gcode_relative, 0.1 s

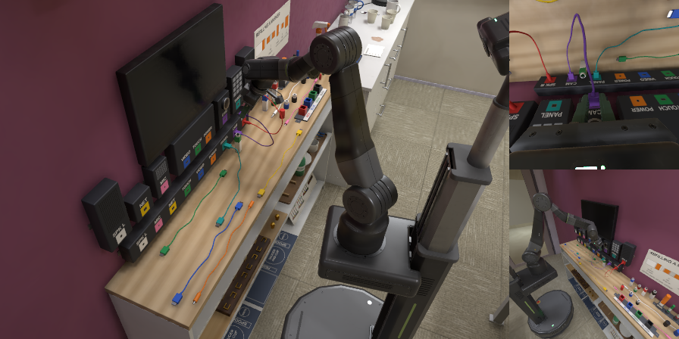R 536 -345 229, 42 -5 -91, 13 99 1, 19. Base. Camera 173 894 1113, 19 -72 -67, -97 -25 0

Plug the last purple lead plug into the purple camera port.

G91 G1 X5.6 Y-1.7 Z-12.1 A0.0 B0.0 C0.0 S0.0
